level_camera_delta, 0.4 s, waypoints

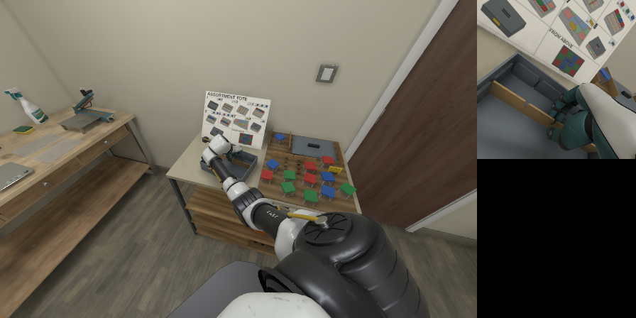R -31 621 647, 4 100 5, 50 -6 87, 12, tips 15 33 124, 24 60 125, 7 61 125, -10 41 61, -22 39 56. Base. Head -40 43. Camera 661, 1 69 72, 100 -1 0

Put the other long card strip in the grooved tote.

R505452501500500500501t500500500i500500500m500500500r500500504l501500503 B500500500
